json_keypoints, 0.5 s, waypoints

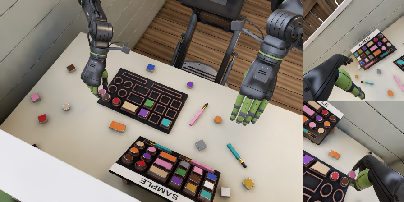R 568 -204 78, 2 10 -99, 100 1 2, 11, tips 15 29 124, 15 67 125, 6 44 65, -10 41 57, -21 40 52. L 529 262 293, 0 0 -100, -100 0 0, 96, tips 15 12 123, 21 -106 124, 4 -106 125, -13 -107 122, -28 -104 102. Base. Camera 1008 226 965, -47 -24 -85, -45 89 0
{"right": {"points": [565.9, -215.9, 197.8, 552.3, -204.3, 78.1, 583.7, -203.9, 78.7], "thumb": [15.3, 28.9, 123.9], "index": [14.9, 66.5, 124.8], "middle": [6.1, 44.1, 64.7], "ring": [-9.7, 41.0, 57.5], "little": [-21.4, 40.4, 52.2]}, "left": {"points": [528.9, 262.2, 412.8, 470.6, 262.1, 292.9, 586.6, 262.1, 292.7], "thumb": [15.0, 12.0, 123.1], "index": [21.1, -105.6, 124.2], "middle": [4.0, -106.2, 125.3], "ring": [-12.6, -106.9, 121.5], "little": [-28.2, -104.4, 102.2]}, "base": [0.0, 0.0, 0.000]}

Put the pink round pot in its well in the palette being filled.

{"right": {"points": [475.3, -188.0, 181.2, 465.6, -164.8, 63.4, 485.6, -164.6, 63.5], "thumb": [15.3, 39.7, 121.4], "index": [16.4, 56.2, 122.1], "middle": [6.1, 45.1, 62.6], "ring": [-9.7, 42.1, 56.0], "little": [-21.3, 41.1, 51.2]}, "left": {"points": [529.3, 262.3, 412.7, 471.0, 262.2, 292.8, 587.0, 262.2, 292.6]}, "base": [0.1, 0.1, 0.000]}
